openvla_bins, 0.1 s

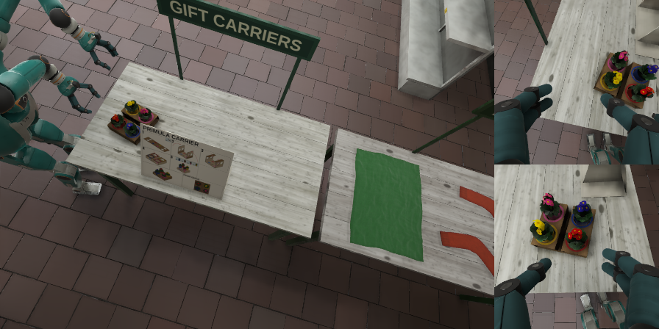R -739 -293 1163, 42 46 78, -25 89 -38, 76, tips 0 -47 146, 12 46 147, -12 46 147. L -670 -513 1199, 44 39 81, -11 92 -39, 72, tips 0 45 145, 12 -44 147, -12 -44 147. Base. Camera 1240, 12 -37 -92

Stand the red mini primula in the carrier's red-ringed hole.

done
